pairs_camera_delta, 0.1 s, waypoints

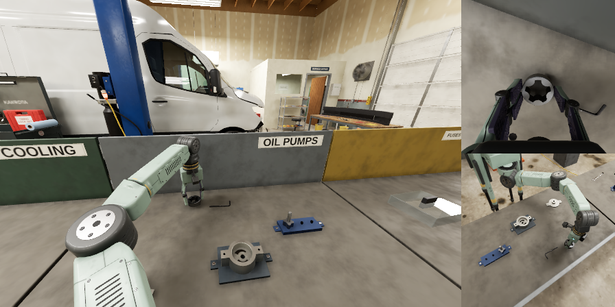R -164 197 686, 0 94 35, 91 -15 40, 57. Base. Camera 465, 0 -94 -35

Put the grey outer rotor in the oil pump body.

position x=+0 y=-11 z=-4 rotation rx=+0.0 ry=+0.4 rz=+0.2 grip=-12 | base forward=+0 left=+0 turn_left=+0.0
